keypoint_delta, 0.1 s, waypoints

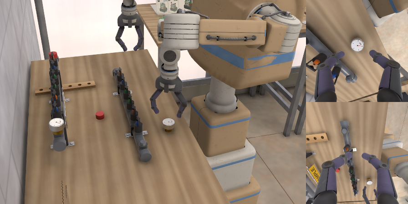R -88 659 1371, 1 100 0, 99 0 11, 24, tips 0 -21 146, 0 20 147. L 59 756 1057, 0 100 0, 95 0 -30, 64, tips 0 40 146, 0 -40 147. Base. Camera 840, 0 56 83, 100 -1 0

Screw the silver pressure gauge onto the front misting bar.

R501499499499501501499501502t500499500i500500500 L501516501504500503494500500t500500500i500501500 B500500501
